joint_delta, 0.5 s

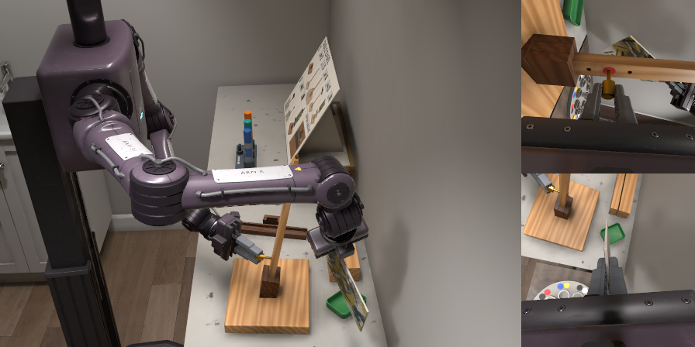R joints 97 68 -103 78 -69 34 1, 531 -369 328, 12 53 -84, 96 16 24, 3. L joints 13 19 -87 86 37 0 -60, 380 -155 147, 69 -71 -15, 17 -4 98, 17. Torso joints 915. Base. Camera 287 -1319 1161, 8 83 -55, 99 -12 -4

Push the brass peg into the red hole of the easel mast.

R500501500501500500500497 L509490508481489502511483 B500500500
